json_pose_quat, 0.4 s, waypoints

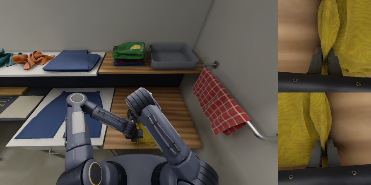R 427 18 781, -26 -17 -95, 0 98 -18, 9. L 311 18 780, 13 -17 -98, -1 -99 17, 10. Base. Head 0 47. Camera 52 1 1544, 68 0 -73, 0 -100 0
{"right": {"position": [0.427, 0.018, 0.781], "rotation": [0.130, -0.013, -0.987, 0.089], "gripper": 0.009}, "left": {"position": [0.311, 0.018, 0.780], "rotation": [0.086, 0.994, 0.002, 0.064], "gripper": 0.010}, "base": [0.000, 0.000, 0.000], "head": [0.002, 0.821]}

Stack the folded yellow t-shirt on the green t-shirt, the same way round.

{"right": {"position": [0.427, 0.014, 0.779], "rotation": [0.131, -0.012, -0.988, 0.084], "gripper": 0.007}, "left": {"position": [0.311, 0.014, 0.779], "rotation": [0.085, 0.995, 0.003, 0.060], "gripper": 0.005}}
